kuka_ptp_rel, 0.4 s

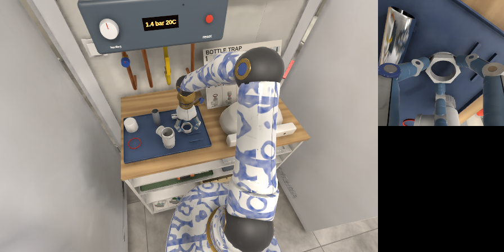R joints 16 41 34 103 -32 45 -149, 527 79 35, 2 0 -100, -100 -6 -2, 47, tips 0 -29 146, 30 17 146, -28 15 146. Torso joints 497. Base. Camera 15 141 713, 60 -9 -80, -14 -99 0

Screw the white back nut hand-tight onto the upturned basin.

PTP_REL {A1 7.73, A2 -16.09, A3 -0.65, A4 13.74, A5 -0.29, A6 -17.25, A7 6.29}
GRIP(32.8)
